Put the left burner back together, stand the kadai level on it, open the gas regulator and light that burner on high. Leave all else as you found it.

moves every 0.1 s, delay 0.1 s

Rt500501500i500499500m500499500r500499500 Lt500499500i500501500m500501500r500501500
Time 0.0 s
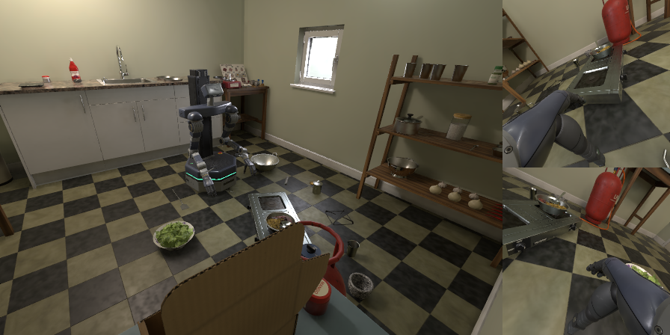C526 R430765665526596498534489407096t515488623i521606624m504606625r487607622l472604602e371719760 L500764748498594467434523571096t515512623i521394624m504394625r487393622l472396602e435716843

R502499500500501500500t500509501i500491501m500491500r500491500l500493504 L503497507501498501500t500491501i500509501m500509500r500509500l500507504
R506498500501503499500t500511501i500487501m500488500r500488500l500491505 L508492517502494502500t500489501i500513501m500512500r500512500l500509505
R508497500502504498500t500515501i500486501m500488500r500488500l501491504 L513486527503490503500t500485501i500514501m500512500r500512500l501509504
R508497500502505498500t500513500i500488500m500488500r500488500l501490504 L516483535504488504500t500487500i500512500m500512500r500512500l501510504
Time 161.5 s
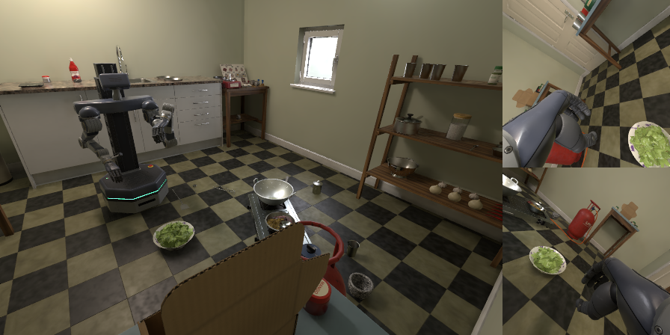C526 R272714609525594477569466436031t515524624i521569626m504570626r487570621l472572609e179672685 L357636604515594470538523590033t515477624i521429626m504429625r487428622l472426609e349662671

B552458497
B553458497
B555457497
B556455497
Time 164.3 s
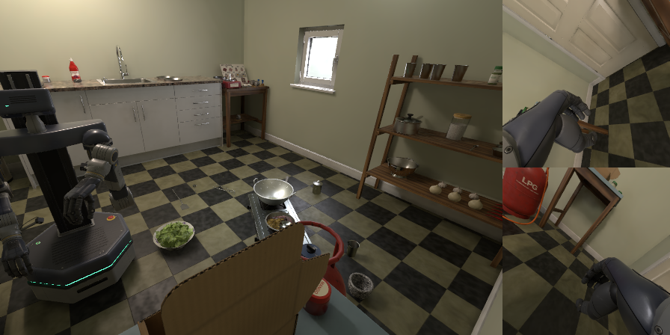C526 R273714421524594476565466433031t515524624i521569626m504570626r487570621l472572609e185672502 L357636411514594469543523587033t515477624i521429626m504429625r487428622l472426609e353662478

B513490499
B509492500
B506495500
hold
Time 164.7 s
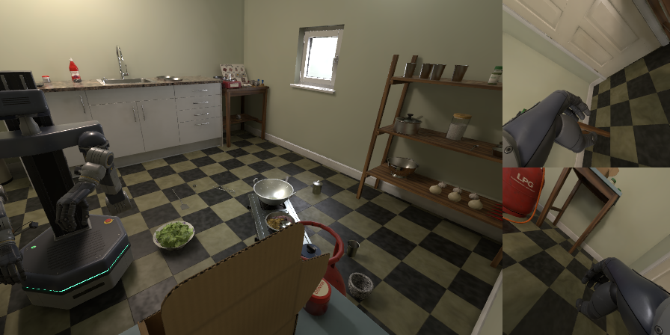C526 R273714415524594476565466432031t515524624i521569626m504570626r487570621l472572609e185672497 L357636405514594469543523587033t515477624i521429626m504429625r487428622l472426609e353662473

B505501501
B512504503
B522507504
B531509506
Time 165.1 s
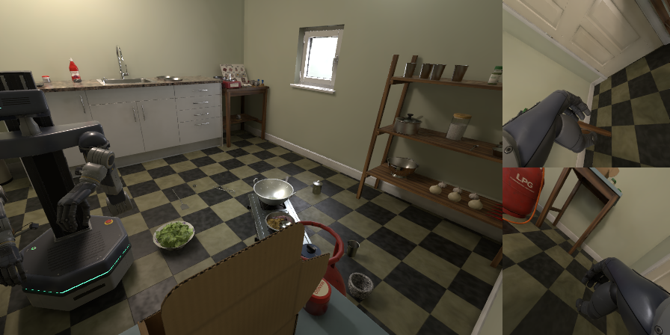C526 R278714413524594476566466433031t515524624i521569626m504570626r487570621l472572609e189672493 L362636403514594469542523588033t515477624i521429626m504429625r487428622l472426609e358662470

B539511508
B546513510
B552514511
B556516512
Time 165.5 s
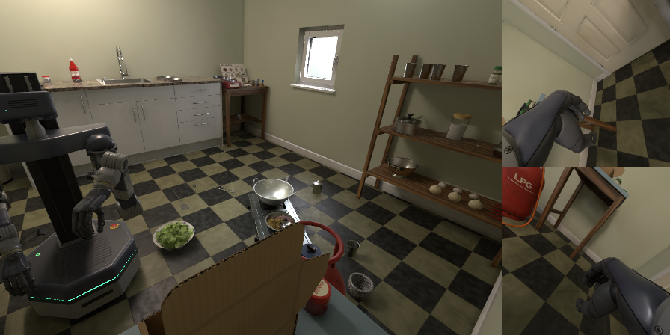C526 R297714401525594476568466435031t515524624i521569626m504570626r487570621l472572609e206672479 L382636394515594469540523589033t515477624i521429626m504429625r487428622l472426609e375662461

B560517512
B563518513
B565519514
B565519514
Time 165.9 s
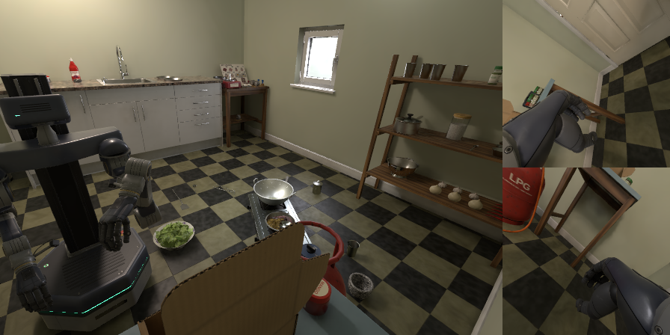C526 R325714386526594477570466438031t515524624i521569626m504570626r487570621l472572609e231672460 L410636382516594470536523590033t515477624i521429626m504429625r487428622l472426609e401662449

B564518513
B561517512
B557516512
B552515511
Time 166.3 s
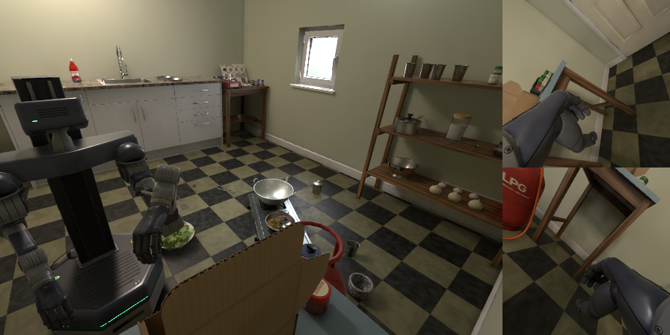C526 R353714373526594478573466440031t515524624i521569626m504570626r487570621l472572609e256672443 L438636372517594471533523592033t515477624i521429626m504429625r487428622l472426609e426662439

B546513510
B540511508
B532509507
B523507505
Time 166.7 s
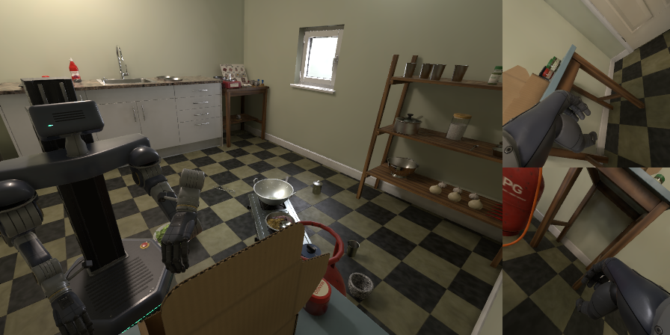C526 R372714365527594479574466442031t515524624i521569626m504570626r487570621l472572609e273672432 L457636366518594471530523593033t515477624i521429626m504429625r487428622l472426609e443662432

B514504503
hold
hold
hold
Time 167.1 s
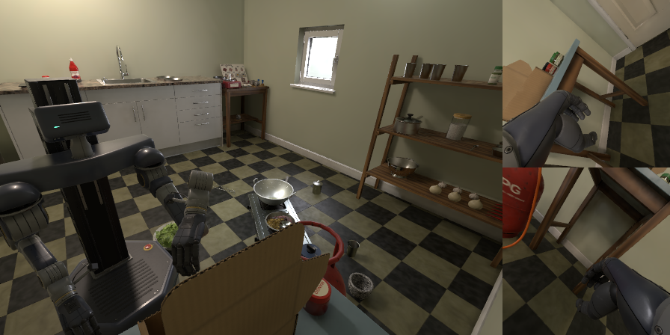C526 R376714363527594479575466443031t515524624i521569626m504570626r487570621l472572609e276672430 L460636365518594471530523593033t515477624i521429626m504429625r487428622l472426609e446662431

hold
hold
hold
hold
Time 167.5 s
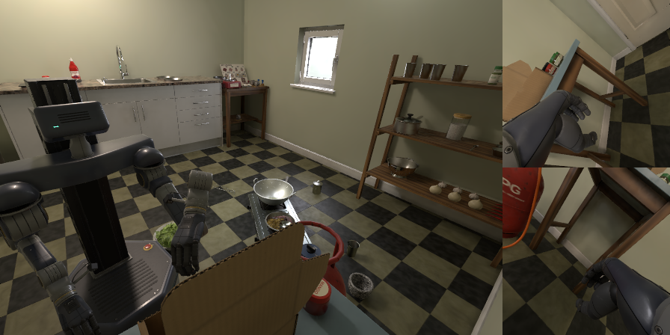C526 R376714363527594479575466443031t515524624i521569626m504570626r487570621l472572609e276672430 L460636365518594471530523593033t515477624i521429626m504429625r487428622l472426609e446662431

hold
hold
hold
hold
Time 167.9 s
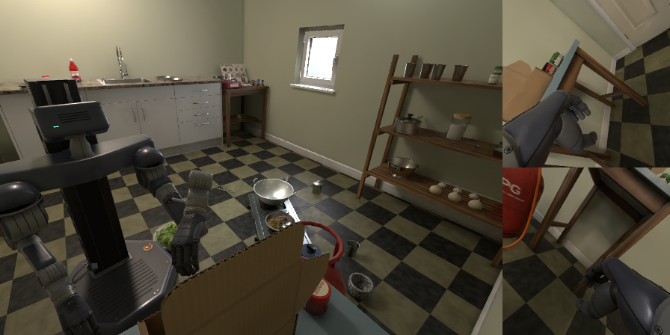C526 R376714363527594479575466443031t515524624i521569626m504570626r487570621l472572609e276672430 L460636365518594471530523593033t515477624i521429626m504429625r487428622l472426609e446662431

hold
hold
hold
hold
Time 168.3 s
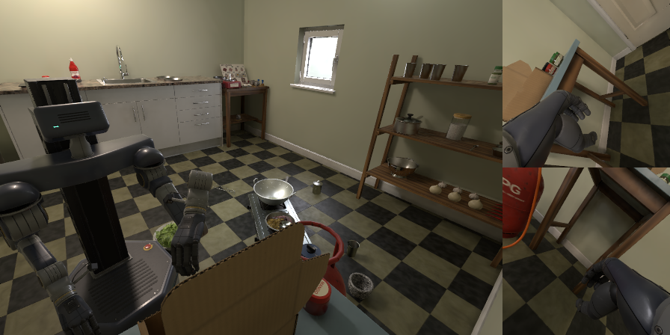C526 R376714363527594479575466443031t515524624i521569626m504570626r487570621l472572609e276672430 L460636365518594471530523593033t515477624i521429626m504429625r487428622l472426609e446662431

B503504502
B510512506
L501500501 B517521510
B523529514
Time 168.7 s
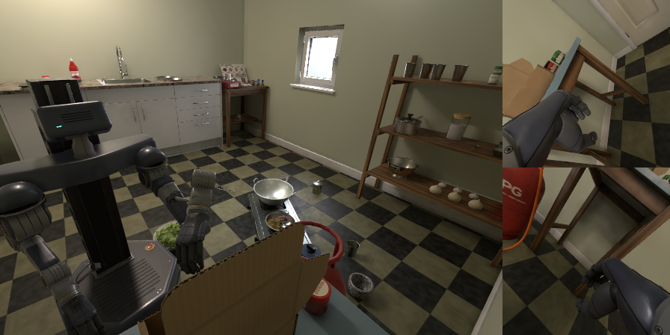C526 R383714365528594480575466444031t515524624i521569626m504570626r487570621l472572609e283672430 L468636368519594472528522593033t515477624i521429626m504429625r487428622l472426609e453662434

B529535517
B533541520
B537546522
B539549524
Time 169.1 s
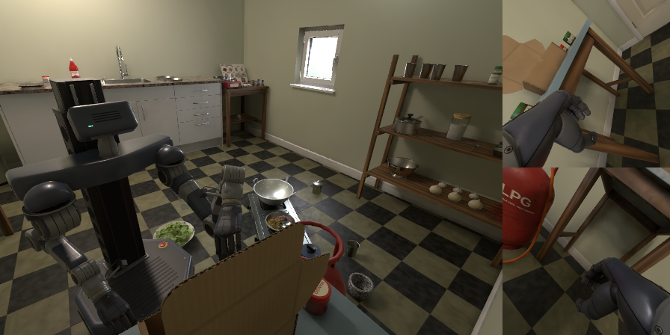C526 R411714370529594482579466449031t515524624i521569626m504570626r487570621l472572609e307672430 L495636379520594473522523595033t515477624i521429626m504429625r487428622l472426609e476662444

B540550525
B540550524
B540549523
B537547523
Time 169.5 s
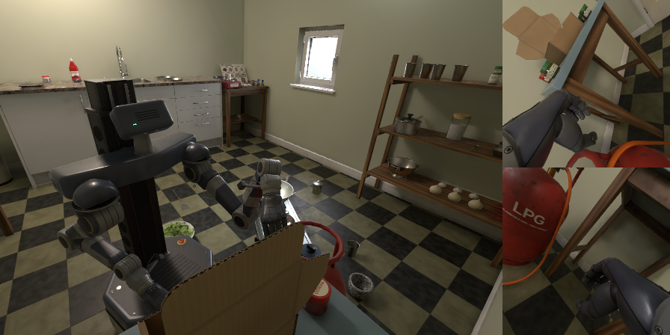C526 R445714380530594484582466455031t515524624i521569626m504570626r487570621l472572609e336672431 L528636395522594474515523596033t515477624i521429626m504429625r487428622l472426609e504662458

B534542521
B530536518
B524530515
B518523511
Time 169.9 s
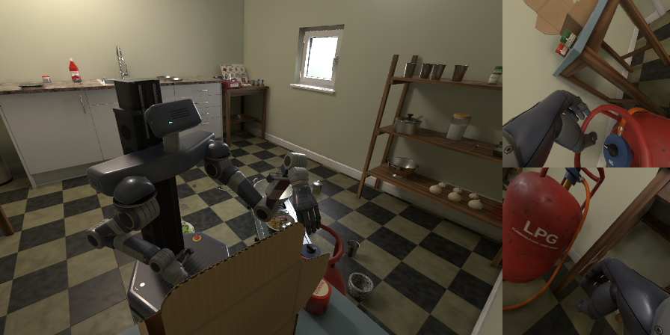C526 R470714389531594485585466460031t515524624i521569626m504570626r487570621l472572609e359672434 L552636409523594476510523597033t515477624i521429626m504429625r487428622l472426609e525662471

B512514507
B505506503
hold
hold
